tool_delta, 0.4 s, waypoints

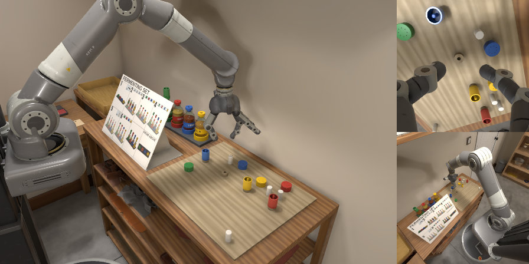R 103 627 1052, 4 100 1, 97 -4 23, 48, tips 0 -37 175, 30 123 158, 0 35 178, -30 124 157. Base. Camera 796, 0 50 86, 100 -1 0

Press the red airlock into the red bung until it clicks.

R361553525500500500499t500500500i500501499m500500500r500499500 B500500500
